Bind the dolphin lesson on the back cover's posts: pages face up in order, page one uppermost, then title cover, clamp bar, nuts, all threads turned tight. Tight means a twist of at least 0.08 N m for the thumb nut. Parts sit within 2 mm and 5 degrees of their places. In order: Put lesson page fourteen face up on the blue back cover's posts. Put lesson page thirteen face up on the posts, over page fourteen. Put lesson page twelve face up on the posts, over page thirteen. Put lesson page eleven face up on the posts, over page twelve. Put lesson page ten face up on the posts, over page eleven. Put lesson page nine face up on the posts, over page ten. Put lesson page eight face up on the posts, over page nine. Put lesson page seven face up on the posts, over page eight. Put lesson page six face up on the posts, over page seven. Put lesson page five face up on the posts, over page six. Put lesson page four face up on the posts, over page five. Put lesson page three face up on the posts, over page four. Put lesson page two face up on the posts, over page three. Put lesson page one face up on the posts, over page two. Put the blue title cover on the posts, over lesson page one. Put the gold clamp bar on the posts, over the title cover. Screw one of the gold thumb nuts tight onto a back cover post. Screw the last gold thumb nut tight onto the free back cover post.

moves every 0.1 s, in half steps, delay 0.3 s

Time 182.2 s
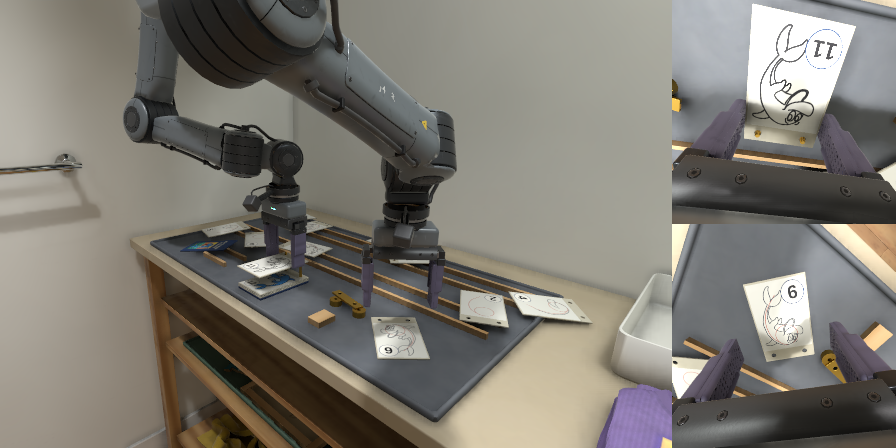C515 R524572396500600500400500501094e481479332 L471577451500600500430500572079e395506480

L500510500
L500522500
L499530497
L500530500
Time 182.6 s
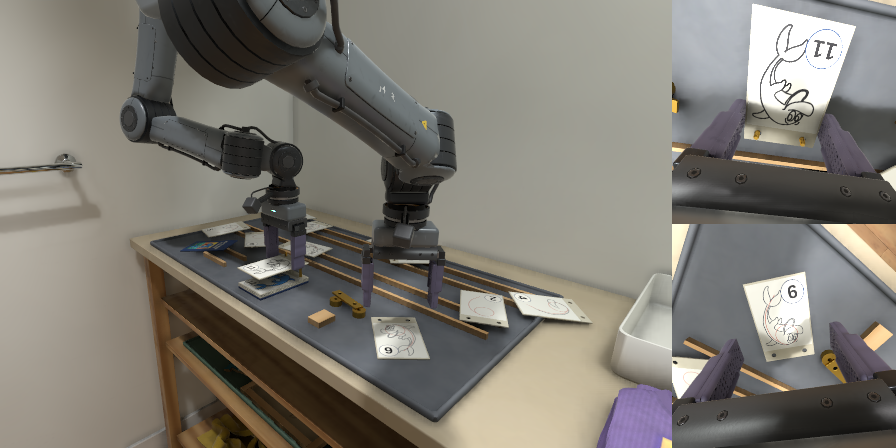C515 R524572396500600500400500501094e481479332 L471578451500600500430500572079e394506478

L500522500
L500512500500500500510
L500506500500500500508
hold
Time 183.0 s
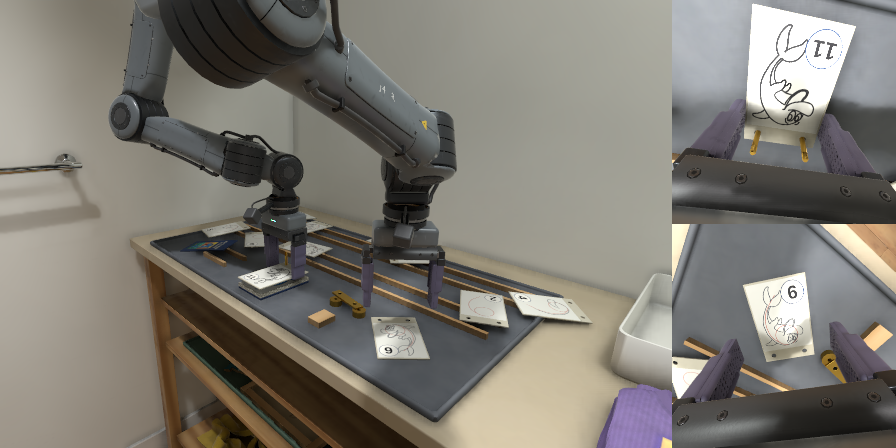C515 R524572396500600500400500501094e481479332 L471584451500600500430500572079e392505471

hold
hold
hold
hold
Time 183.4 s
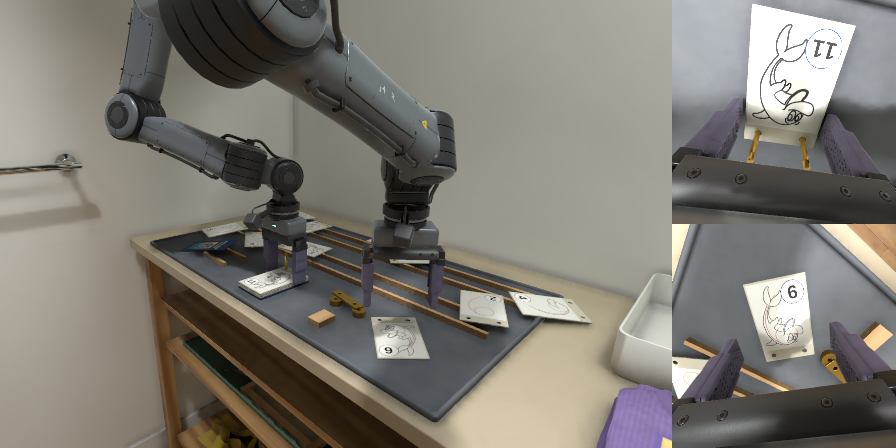C515 R524572396500600500400500501094e481479332 L471585451500600500430500572088e392505470

hold
L500482500
L501462503
L502440511500508500500
L500428522500518500507
L499450547499536502500
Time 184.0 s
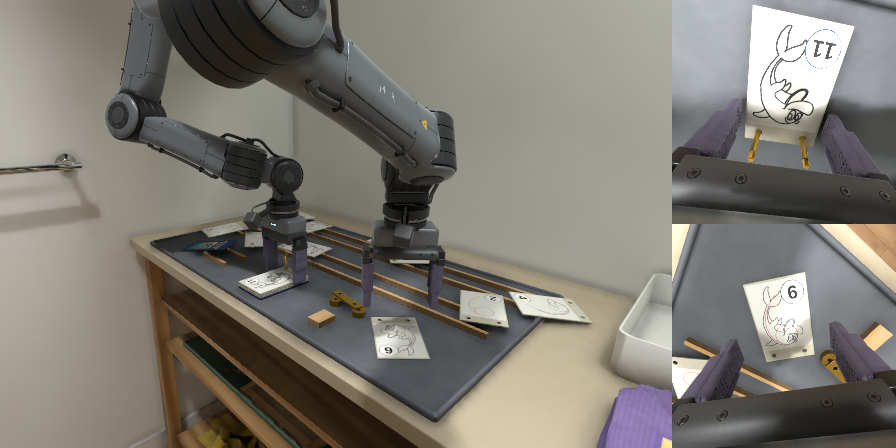C515 R524572396500600500400500501094e481479332 L471581451500600500430500572087e393505475

L501478569499554502500
L501492575500564500500
L502498578502564501500
L503502581502564501500
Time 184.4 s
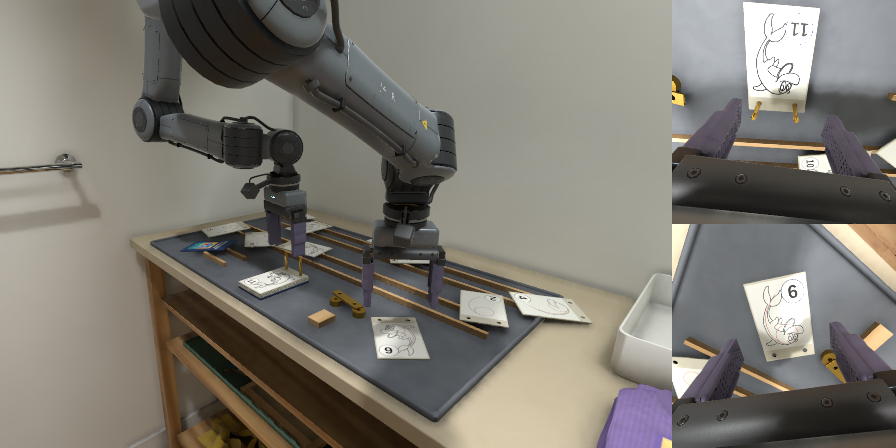C515 R525572396500600500400500501094e481479332 L472571459500600500447500585094e393505489

L505504581500564500500
L504506579500564500500
L503508581501564498500
L501510580503562499500
